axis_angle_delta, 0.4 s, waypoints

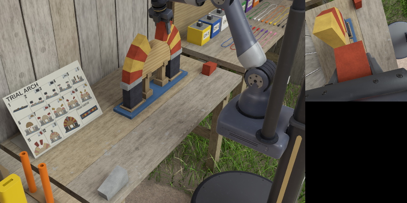R 601 -65 389, -1 -27 -96, -100 1 1, 50. Base. Camera -348 1350 1197, 47 -66 -59, -81 -59 1

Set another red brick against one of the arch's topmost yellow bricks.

position: 5.6 -6.2 1.9; rotation: -1.00 -0.06 -0.02 4.5; gripper: 4.1
base: 0.0 0.0 0.0
